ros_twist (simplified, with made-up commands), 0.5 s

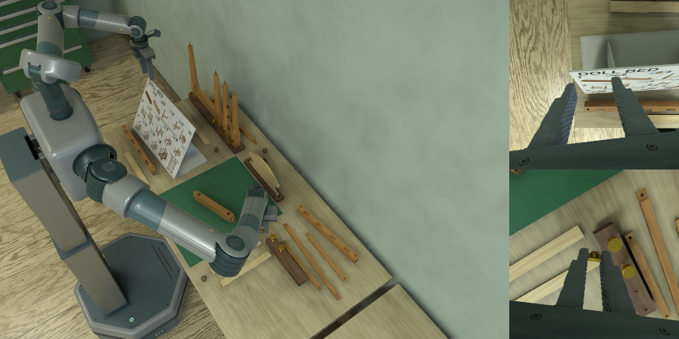R 537 -426 898, 13 -3 -99, 79 -60 12, 17. L 501 481 1080, 1 0 -100, 14 -99 0, 48. Base. Camera 5 -1095 2448, 35 49 -80, 83 -56 2

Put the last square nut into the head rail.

right_twist: {linear: {x: -0.034, y: 0.132, z: -0.008}, angular: {x: -0.05, y: -0.09, z: 0.71}}
right_gripper: {position: 0.000}
left_twist: {linear: {x: 0.000, y: 0.000, z: 0.000}, angular: {x: 0.00, y: 0.00, z: 0.00}}
left_gripper: {position: 0.048}
cmd_vel: {linear: {x: 0.000, y: 0.000}, angular: {z: 0.000}}
